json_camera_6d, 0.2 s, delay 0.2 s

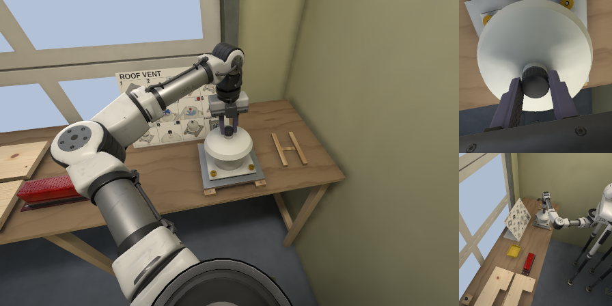R -3 -78 651, 0 69 72, 98 -16 15, 30. Base. Camera 607, 0 -68 -73
{"arm": {"position": [-0.003, -0.078, 0.651], "rotation": [-0.221, -0.704, 0.675, 0.975, -0.162, 0.150], "gripper": 0.030}, "base": [0.000, 0.000, 0.000]}

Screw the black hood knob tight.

{"arm": {"position": [-0.003, -0.079, 0.652], "rotation": [0.423, -0.662, 0.618, 0.906, 0.302, -0.296], "gripper": 0.040}, "base": [0.000, 0.000, 0.000]}
